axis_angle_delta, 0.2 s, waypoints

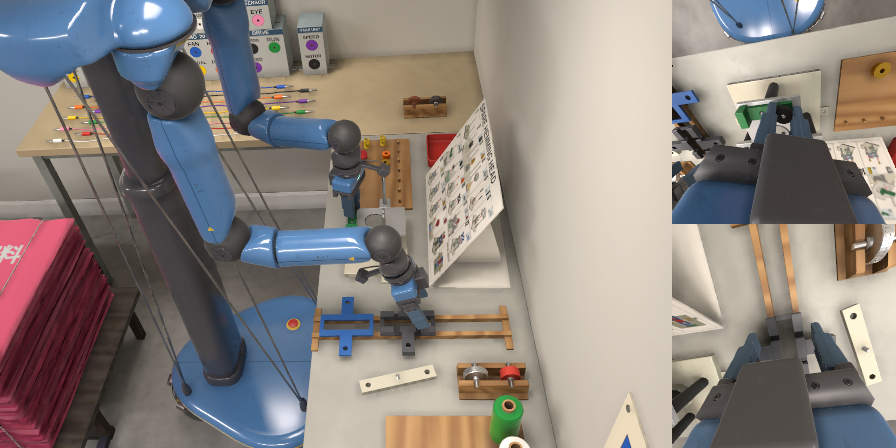R 492 -233 76, 34 0 -94, 0 -100 0, 74. L 331 47 124, 0 0 -100, 33 94 0, 22. Base. Camera 453 -1087 1175, -10 71 -69, 99 6 -9

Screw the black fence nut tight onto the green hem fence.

right position: 0.0 0.0 0.0
left position: 0.0 0.0 0.0; rotation: -0.01 0.01 -1.00 2.3; gripper: 3.7
base: 0.0 0.0 0.0
